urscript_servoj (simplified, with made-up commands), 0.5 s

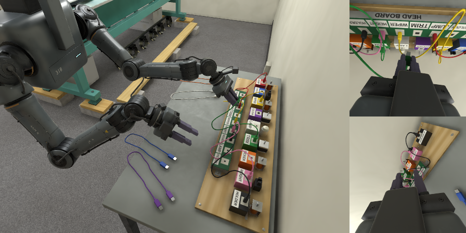R joints 22 11 -16 112 8 -69 75, 658 -199 198, 89 0 -45, -40 -45 -80, 33. L joints 52 -18 4 56 25 -60 142, 808 106 139, 70 -10 -71, 24 97 10, 15. Torso joints 386. Base. Camera 713 -653 734, -17 70 -69, 97 24 0
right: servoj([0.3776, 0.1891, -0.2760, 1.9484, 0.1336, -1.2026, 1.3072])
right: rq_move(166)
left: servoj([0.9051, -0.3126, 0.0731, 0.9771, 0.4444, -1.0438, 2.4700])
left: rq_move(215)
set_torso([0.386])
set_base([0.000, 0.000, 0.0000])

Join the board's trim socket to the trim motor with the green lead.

right: servoj([0.4212, 0.3353, -0.3311, 1.9480, -0.1060, -1.1997, 1.1088])
left: servoj([0.9393, -0.3031, 0.2411, 0.8276, 0.3651, -0.8996, 2.5515])
left: rq_move(255)
set_torso([0.387])
set_base([0.000, 0.000, 0.0004])
